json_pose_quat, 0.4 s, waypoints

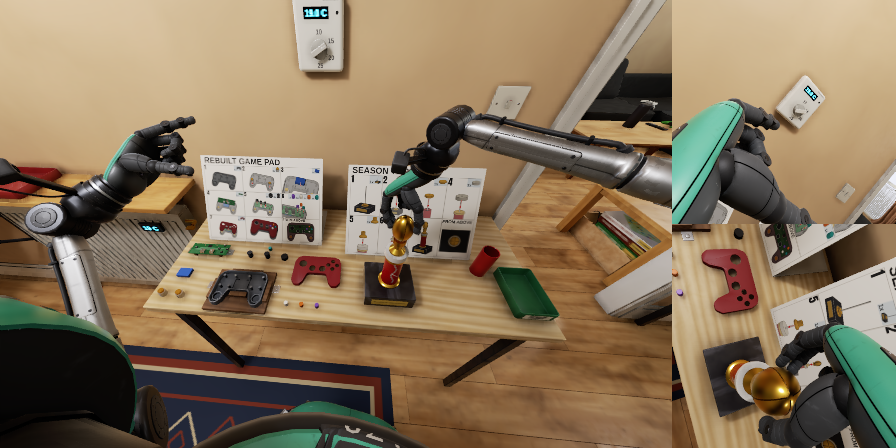R 484 -45 269, -25 -29 -92, 58 72 -38, 53, tips 15 13 124, 23 81 126, 7 81 125, -10 40 66, -21 39 59. L 413 366 450, 42 -91 8, -83 -42 -37, 72, tips 15 12 123, 15 -105 124, 6 -43 75, -10 -40 66, -22 -39 60. Base. Camera 99 19 626, 69 17 -70, 23 -97 -1
{"right": {"position": [0.484, -0.045, 0.269], "rotation": [0.073, -0.330, -0.924, 0.182], "gripper": 0.053, "thumb": [0.015, 0.013, 0.124], "index": [0.023, 0.081, 0.126], "middle": [0.007, 0.081, 0.125], "ring": [-0.010, 0.040, 0.066], "little": [-0.021, 0.039, 0.059]}, "left": {"position": [0.413, 0.366, 0.450], "rotation": [0.271, 0.489, -0.467, 0.684], "gripper": 0.072, "thumb": [0.015, 0.012, 0.123], "index": [0.015, -0.105, 0.124], "middle": [0.006, -0.043, 0.075], "ring": [-0.010, -0.040, 0.066], "little": [-0.022, -0.039, 0.060]}, "base": [0.000, 0.000, 0.000]}

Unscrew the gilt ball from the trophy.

{"right": {"position": [0.482, -0.047, 0.269], "rotation": [0.149, -0.728, -0.655, 0.135], "thumb": [0.014, 0.013, 0.124], "little": [-0.021, 0.040, 0.059]}, "left": {"position": [0.413, 0.366, 0.451], "rotation": [0.271, 0.489, -0.467, 0.685], "index": [0.015, -0.106, 0.124], "middle": [0.006, -0.044, 0.075]}, "base": [0.001, 0.000, 0.000]}
